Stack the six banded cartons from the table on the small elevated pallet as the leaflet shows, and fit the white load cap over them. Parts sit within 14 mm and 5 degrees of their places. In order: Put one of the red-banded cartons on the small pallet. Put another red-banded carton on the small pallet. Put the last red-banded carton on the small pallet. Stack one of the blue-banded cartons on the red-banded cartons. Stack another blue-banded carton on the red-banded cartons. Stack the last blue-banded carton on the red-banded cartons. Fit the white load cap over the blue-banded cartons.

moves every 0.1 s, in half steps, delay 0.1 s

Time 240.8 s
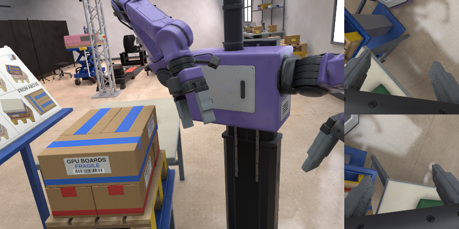C518 R515560400517592466542462418094e468480489 L554560323482592535541540418094e615523369

R539500495 L519500472
L508500484498504499500
R510500499
hold
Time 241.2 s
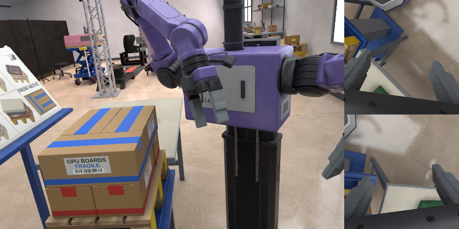C518 R519560399516592464539461417094e473479488 L557560319483592535538539416094e612523369

hold
hold
B500500499
B497500495
B490500488
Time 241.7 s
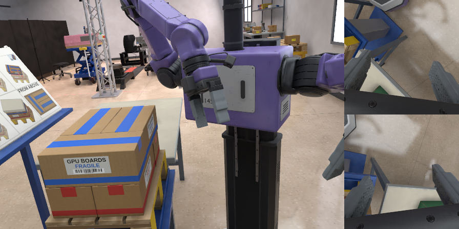C518 R520560399517592464539461417094e473479488 L557561319484592535538539416094e612523369

R501498503 B482500477
R503496507500502500500 L501496506 B475501463
B468502451
R497498505 L497496505500502500500 B462503442
